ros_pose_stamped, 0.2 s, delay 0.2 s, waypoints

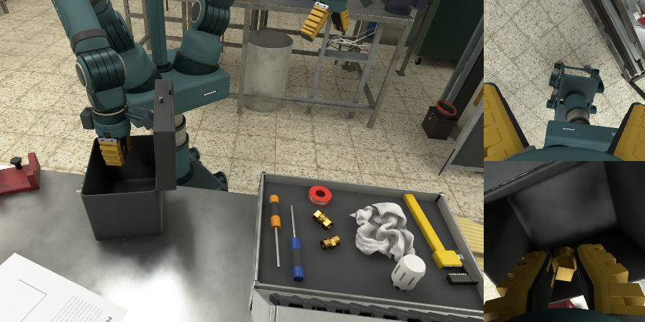R 454 -349 1047, 0 0 -100, 74 -67 0, 19. L 546 173 1247, 0 0 -100, 0 -100 0, 87. Camera 1051 -539 1537, -56 52 -64, 64 77 7
right_pose: {position: {x: 0.4540, y: -0.3487, z: 1.0472}, orientation: {x: -0.914, y: -0.406, z: 0.000, w: 0.002}}
right_gripper: {position: 0.0186}
left_pose: {position: {x: 0.5461, y: 0.1727, z: 1.2466}, orientation: {x: 1.000, y: 0.000, z: 0.000, w: 0.000}}
left_gripper: {position: 0.0870}

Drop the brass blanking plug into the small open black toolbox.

right_pose: {position: {x: 0.4557, y: -0.3498, z: 0.9692}, orientation: {x: -0.911, y: -0.413, z: 0.000, w: -0.001}}
right_gripper: {position: 0.0436}
left_pose: {position: {x: 0.5462, y: 0.1727, z: 1.2464}, orientation: {x: 1.000, y: 0.000, z: 0.000, w: 0.000}}
